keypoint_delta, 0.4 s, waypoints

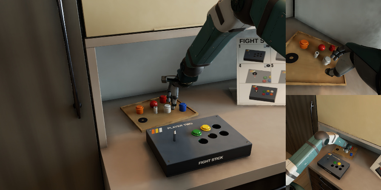R 98 460 904, -16 99 4, -5 -5 100, 42, tips 15 19 125, 23 76 125, 6 76 125. Camera 519, -2 42 91, 100 4 0

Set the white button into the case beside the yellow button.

R497503509498501502499500502t500499500i500500500m500500500
